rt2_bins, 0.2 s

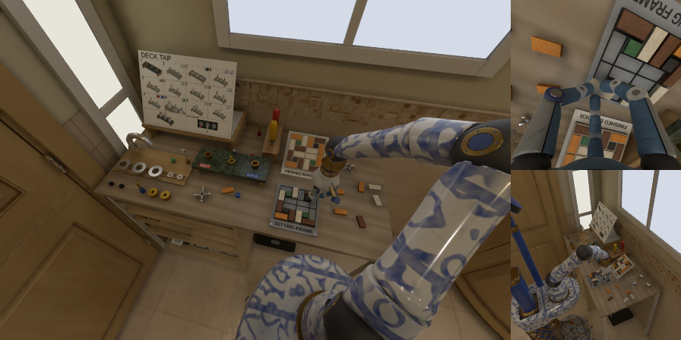R 468 44 59, 1 -1 -100, 14 99 0, 13, tips 0 -12 145, 15 7 146, -13 6 146. Base. Camera 12 170 751, 58 15 -80, 25 -97 0

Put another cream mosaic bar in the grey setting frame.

0 115 145 125 129 127 147 255 128 128 128 128 128 128 128 128 128 128 128 128
